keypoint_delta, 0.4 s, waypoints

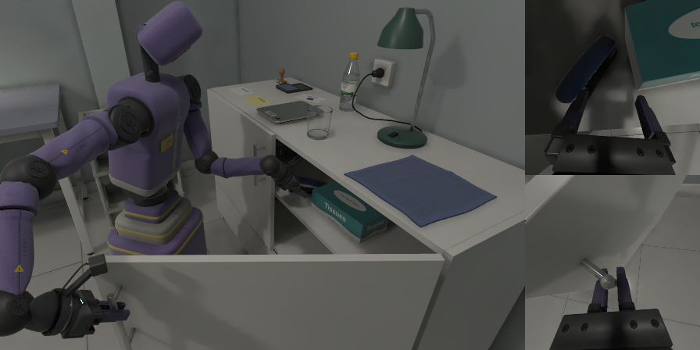R -268 521 398, 56 66 50, 67 0 -74, 12. L 133 615 978, 62 70 36, 28 24 -93, 68. Camera 679, 0 50 87, 100 0 0

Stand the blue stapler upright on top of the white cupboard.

R503501501508498492492498509 L512498535510489519497486514
